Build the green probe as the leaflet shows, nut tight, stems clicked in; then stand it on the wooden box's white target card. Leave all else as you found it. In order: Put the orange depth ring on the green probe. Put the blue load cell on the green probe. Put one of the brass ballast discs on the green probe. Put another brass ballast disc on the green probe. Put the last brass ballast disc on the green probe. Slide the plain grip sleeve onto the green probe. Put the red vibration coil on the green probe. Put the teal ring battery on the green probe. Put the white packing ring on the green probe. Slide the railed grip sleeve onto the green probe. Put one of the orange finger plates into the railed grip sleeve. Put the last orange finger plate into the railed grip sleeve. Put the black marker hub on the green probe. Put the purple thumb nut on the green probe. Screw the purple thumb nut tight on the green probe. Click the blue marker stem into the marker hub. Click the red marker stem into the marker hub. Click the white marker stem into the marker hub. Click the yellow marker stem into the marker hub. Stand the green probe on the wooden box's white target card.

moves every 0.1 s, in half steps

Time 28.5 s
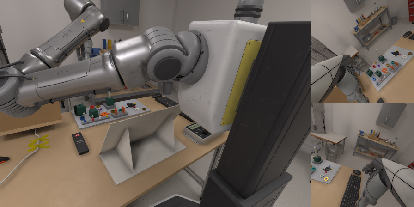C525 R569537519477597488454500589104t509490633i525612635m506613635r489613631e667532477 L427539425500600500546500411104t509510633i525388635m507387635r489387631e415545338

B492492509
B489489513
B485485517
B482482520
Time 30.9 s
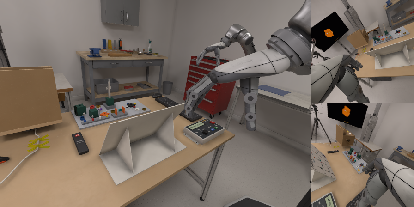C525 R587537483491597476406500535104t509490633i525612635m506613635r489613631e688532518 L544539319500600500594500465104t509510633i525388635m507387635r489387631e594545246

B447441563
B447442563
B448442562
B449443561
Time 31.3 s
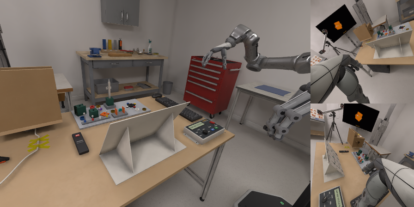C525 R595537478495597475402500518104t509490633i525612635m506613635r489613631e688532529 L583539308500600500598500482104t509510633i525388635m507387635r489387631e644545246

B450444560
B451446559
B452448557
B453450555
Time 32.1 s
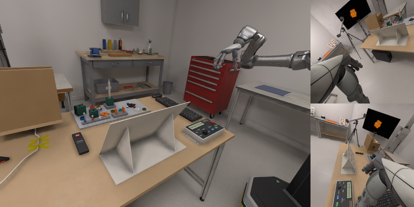C525 R611538472503597474401500487104t509490633i525612635m506613635r489613631e684532549 L651539306500600500599500513104t509510633i525388635m507387635r489387631e729545266

B465462541
B467465538
B470469535
B473472531
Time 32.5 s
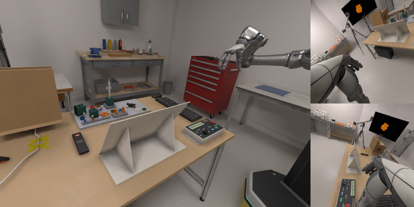C525 R617537471506597475403500476104t509490633i525612635m506613635r489613631e681532556 L675539311500600500597500524104t509510633i525388635m507387635r489387631e757545279

B477476527
B480479524
B483482520
B486486516
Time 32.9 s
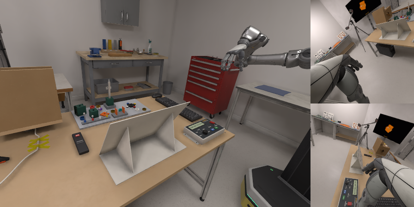C525 R621538470508597475405500469104t509490633i525612635m506613635r489613631e678532559 L690539314500600500595500531104t509510633i525388635m507387635r489387631e774545289

B489490511
B493493508
hold
B499498501
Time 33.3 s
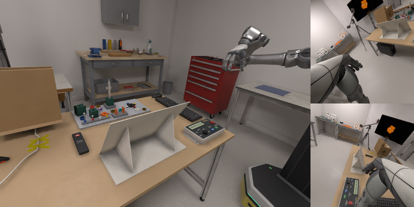C525 R622537470509597475406500467104t509490633i525612635m506613635r489613631e677532561 L696539316500600500594500533104t509510633i525388635m507387635r489387631e780545293

B500496500
B500491502
B501487503
B500483503
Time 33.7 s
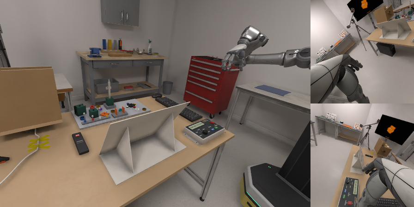C525 R622537471509597476406500466104t509490633i525612635m506613635r489613631e676532563 L695539317500600500594500533104t509510633i525388635m507387635r489387631e780545296

B500480504
B500476505
B501472506
B501468506
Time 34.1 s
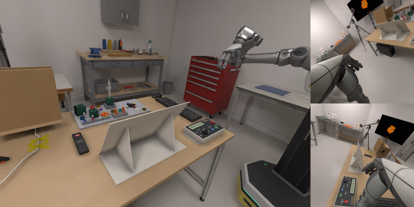C525 R618537479509597476406500465104t509490633i525612635m506613635r489613631e671532571 L694539326500600500594500535104t509510633i525388635m507387635r489387631e778545304

B501464507
B501460508
B501457509
B501454509
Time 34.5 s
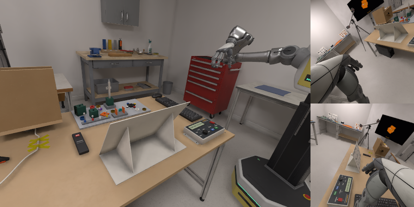C525 R611537490510597476407500463104t509490633i525612635m506613635r489613631e663532583 L690539339500600500593500537104t509510633i525388635m507387635r489387631e776545319

B501450510
B501447511
B502444511
B502441512
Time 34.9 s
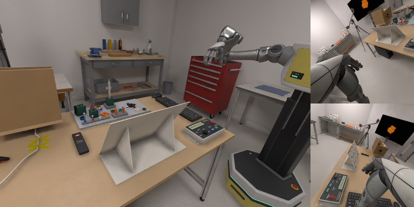C525 R602537505510597476408500460104t509490633i525612635m506613635r489613631e651532599 L686539356500600500592500540104t509510633i525388635m507387635r489387631e772545339

B502438512
B501436513
B502434513
B502432514
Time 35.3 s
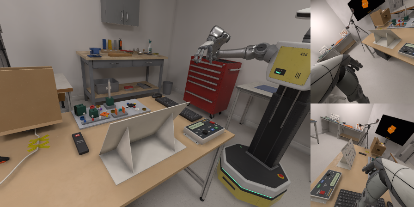C525 R591537522511597477410500457104t509490633i525612635m506613635r489613631e636532619 L680539377500600500590500543104t509510633i525388635m507387635r489387631e767545363

B502429514
B502427515
B502426515
B502424515
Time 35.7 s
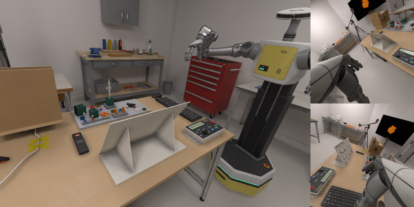C525 R577537542512597477412500453104t509490633i525612635m506613635r489613631e618532640 L672539400500600500588500547104t509510633i525388635m507387635r489387631e759545390

B502423515
B503422516
B503421516
B503419516
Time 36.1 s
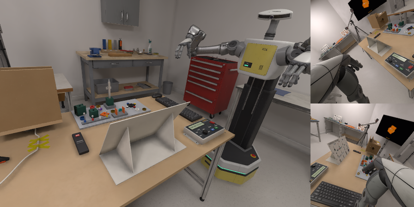C525 R561537562513597478414500449104t509490633i525612635m506613635r489613631e598532662 L662539425500600500586500550104t509510633i525388635m507387635r489387631e750545418

B502419516
B502419517
B502419517
B503419516
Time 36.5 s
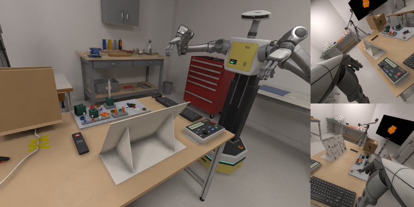C525 R544537582514597478416500445104t509490633i525612635m506613635r489613631e576532684 L652539451500600500584500555104t509510633i525388635m507387635r489387631e739545448

B503419516
B503420516
B502420516
B502421516
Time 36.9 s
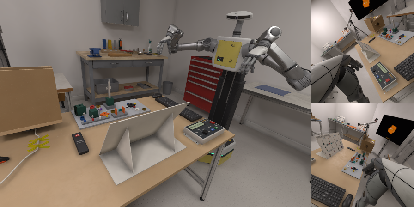C525 R525538602515597479419500441104t509490633i525612635m506613635r489613631e553532705 L639539475500600500581500558104t509510633i525388635m507387635r489387631e727545476

B502422516
B502423515
B502425515
B503427515
